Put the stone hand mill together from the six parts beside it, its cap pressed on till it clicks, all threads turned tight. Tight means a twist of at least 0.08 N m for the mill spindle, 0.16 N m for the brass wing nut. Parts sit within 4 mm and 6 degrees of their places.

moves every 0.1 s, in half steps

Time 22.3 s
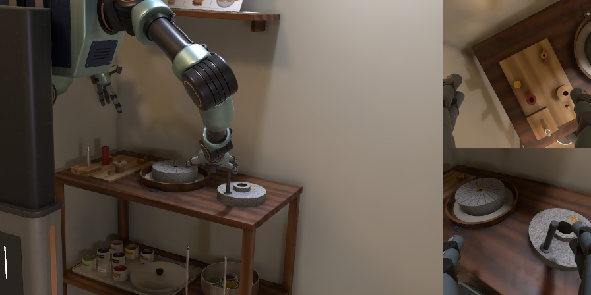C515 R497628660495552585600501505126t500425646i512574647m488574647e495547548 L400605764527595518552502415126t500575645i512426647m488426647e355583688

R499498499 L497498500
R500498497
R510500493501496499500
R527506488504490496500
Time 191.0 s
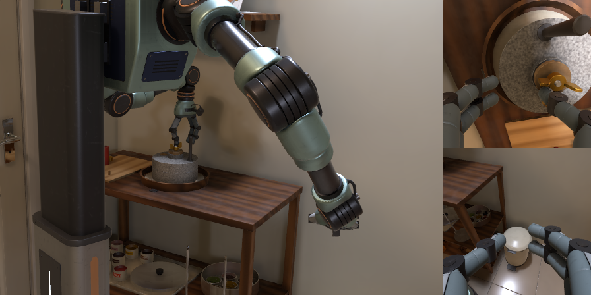C515 R573629561516547587599492486026t500478645i512521647m488521646e526540475 L471626729499600500431499427048t500535645i512469647m488470646e420580670

L519498463t500497500
L505498456t500498500
L487500457t500500501
L476500467
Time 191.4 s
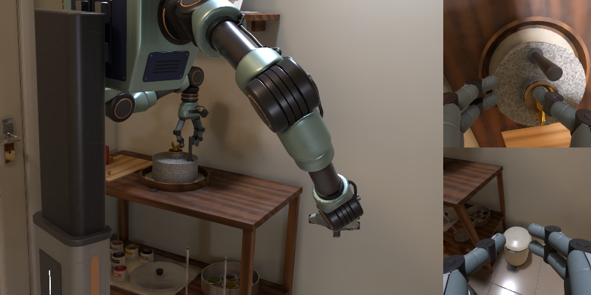C515 R573629561516547587599493486026t500478645i512521647m488521646e526540475 L474626720500600500431500427042t500528645i512469647m488470646e420584665

L477500483t500503501
Lt500504501
L496500500t500504501
Lt500504500
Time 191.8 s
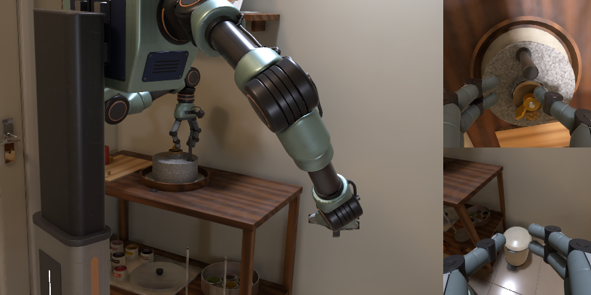C515 R573629561516547587599493486026t500478645i512521647m488521646e526540475 L472626718500600500432500427043t500530646i512469647m488470646e417585663

Lt500504500
Lt500504500
L492498498
L486498498
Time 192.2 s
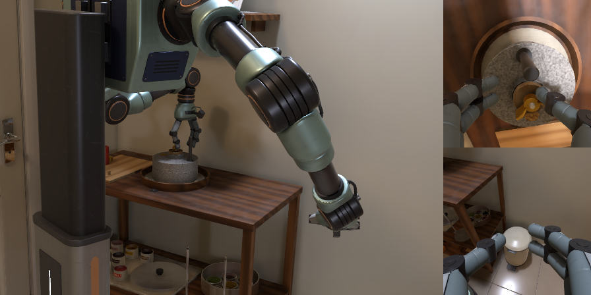C515 R573629561516547587599493486026t500478645i512521647m488521646e526540475 L472626718500600500432500427045t500532645i512469647m488470646e417585663

L484500497
L486500498
L487500500
L488498503
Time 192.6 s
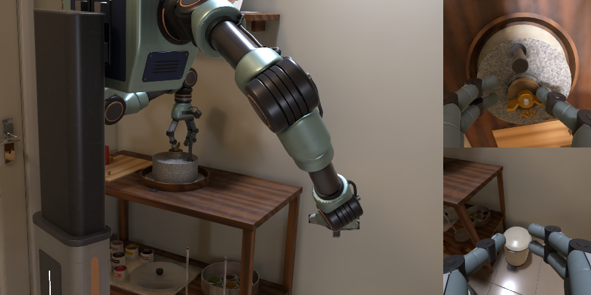C515 R573629561516547587599493486026t500478645i512521647m488521646e526540475 L469627718500600500432500427046t500533646i512469647m488470646e414585663

L487498505t500501500
L485498504
L484498506
L483500508t500501500
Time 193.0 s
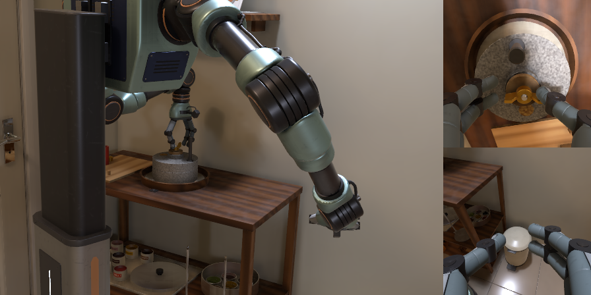C515 R573629561516547587599493486026t500478645i512521647m488521646e526540475 L468626718500600500432500427046t500532645i512469647m488470646e412585664

L482500510500502500500
L483498512
L483498514
L482500516
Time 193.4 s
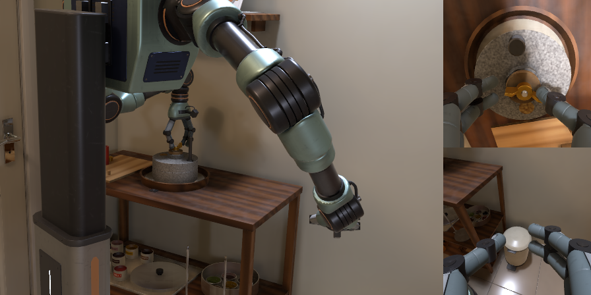C515 R573629560516547587599493486026t500478645i512521647m488521646e526540475 L467626719501600499432500427046t500532645i512469647m488470646e410584665

L483500518t500500501
L496500500500500500500
hold
Lt500499500
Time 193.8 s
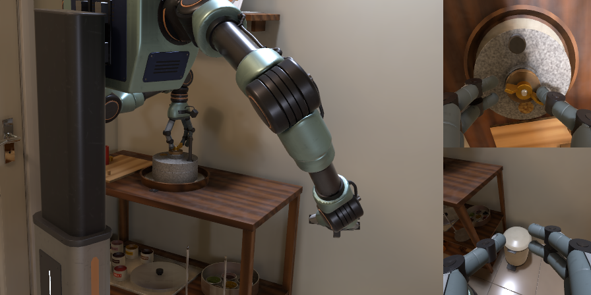C515 R573629561516547587599493486026t500478645i512521647m488521646e526540475 L466627719501600499433500426046t500533646i512469647m488470646e410584665

hold
hold
Lt500499499
L497492503
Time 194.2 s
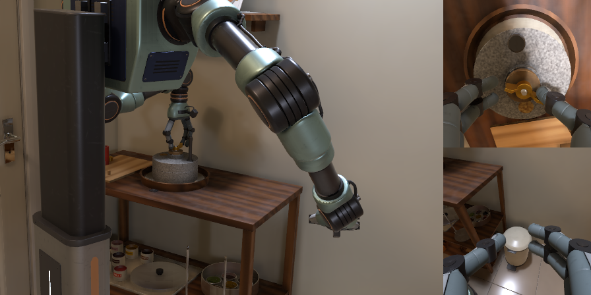C515 R573629561516547587599493486026t500478645i512521647m488521646e526540475 L466627719501600499432500426046t500533646i512469647m488470646e410584665

L497470503
L487452505503492499500t500498499
L462458516511464496500
L437476522517438492500t500499500
